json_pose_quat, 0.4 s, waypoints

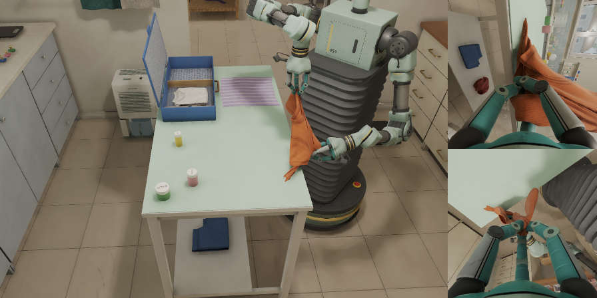R 493 9 1109, 1 5 -100, -94 35 0, 1, tips 0 -4 147, 5 9 147, -9 5 149. L 540 136 870, 72 -61 -33, 53 16 83, 18, tips 0 -10 141, -18 -6 137, -10 20 143. Base. Camera 1562 594 1855, -56 -50 -66, -67 75 -1
{"right": {"position": [0.493, 0.009, 1.109], "rotation": [0.018, -0.568, 0.823, 0.016], "gripper": 0.001, "thumb": [0.000, -0.004, 0.147], "index": [0.005, 0.009, 0.147], "middle": [-0.009, 0.005, 0.149]}, "left": {"position": [0.540, 0.136, 0.870], "rotation": [0.566, 0.637, 0.511, 0.110], "gripper": 0.018, "thumb": [0.000, -0.010, 0.141], "index": [-0.018, -0.006, 0.137], "middle": [-0.010, 0.020, 0.143]}, "base": [0.000, 0.000, 0.000]}

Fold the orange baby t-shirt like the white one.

{"right": {"position": [0.488, 0.031, 1.114], "rotation": [0.019, -0.568, 0.822, 0.015], "gripper": 0.049, "thumb": [0.000, 0.027, 0.123], "index": [-0.030, -0.016, 0.110], "middle": [0.031, -0.018, 0.109]}, "left": {"position": [0.535, 0.157, 0.872], "rotation": [0.572, 0.637, 0.507, 0.105], "gripper": 0.053, "thumb": [0.000, -0.028, 0.125], "index": [-0.031, 0.018, 0.114], "middle": [0.034, 0.020, 0.108]}, "base": [0.000, 0.000, 0.001]}
